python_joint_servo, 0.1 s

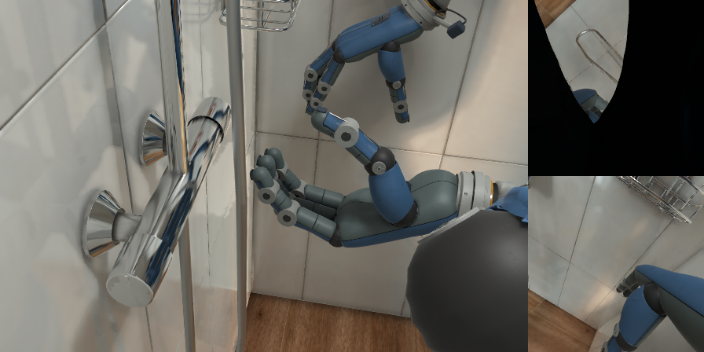R joints 117 2 -3 137 -4 58 1, 508 -287 800, 0 0 -100, 100 0 0, 154, tips 26 -17 196, 37 167 198, 7 168 200, -22 169 194. L joints 68 31 48 126 -44 110 113, 584 163 989, 79 -8 60, -60 0 80, 90, tips 26 -17 197, 37 -132 200, 7 -133 199, -22 -134 194. Torso joints 320. Camera 527 783 1426, 12 -78 -61, -98 -18 3
right.servo_j([2.044, 0.035, -0.053, 2.383, -0.068, 1.018, 0.014])
right.gripper.move(0.154)
right.move_thumb(0.026, -0.017, 0.196)
right.move_index(0.037, 0.167, 0.198)
right.move_middle(0.007, 0.168, 0.200)
right.move_ring(-0.022, 0.169, 0.194)
left.servo_j([1.181, 0.539, 0.838, 2.196, -0.775, 1.921, 1.979])
left.gripper.move(0.090)
left.move_thumb(0.026, -0.017, 0.197)
left.move_index(0.037, -0.132, 0.200)
left.move_middle(0.007, -0.133, 0.199)
left.move_ring(-0.022, -0.134, 0.194)
torso.move(0.320)

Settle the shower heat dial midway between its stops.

finish()
